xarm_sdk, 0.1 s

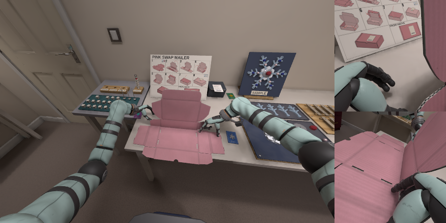R 549 -172 12, -33 8 -94, 22 98 0, 59, tips 12 -10 103, 13 86 105, 5 37 63. L 628 159 33, -11 -61 -79, -99 17 0, 42, tips 13 -12 104, 18 -67 105, 3 -67 105. Base. Camera 178 10 534, 70 8 -71, 10 -99 -2
right.set_servo_cartesian([548.9, -171.5, 11.8, 179.9, -19.9, 167.6])
right.set_gripper_position(621)
right.move_thumb(12.1, -10.0, 103.3)
right.move_index(12.9, 86.3, 104.6)
right.move_middle(5.1, 36.6, 62.7)
left.set_servo_cartesian([628.4, 158.6, 32.8, 179.9, -37.9, -99.9])
left.set_gripper_position(447)
left.move_thumb(12.9, -11.9, 104.4)
left.move_index(18.0, -66.7, 105.2)
left.move_middle(3.1, -67.2, 105.0)
base.move(0.0, 0.0, 0.0)

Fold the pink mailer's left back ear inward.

right.set_servo_cartesian([547.4, -173.1, 1.8, 180.0, -20.2, 167.6])
right.set_gripper_position(462)
right.move_thumb(8.0, 3.2, 105.4)
right.move_index(11.0, 73.7, 106.7)
right.move_middle(5.2, 36.6, 62.8)
left.set_servo_cartesian([619.5, 147.7, 25.0, 179.8, -37.9, -99.6])
left.set_gripper_position(458)
left.move_thumb(13.0, -11.0, 104.5)
left.move_index(18.0, -67.2, 105.3)
left.move_middle(3.1, -67.4, 105.1)
base.move(0.1, 0.0, 0.0)
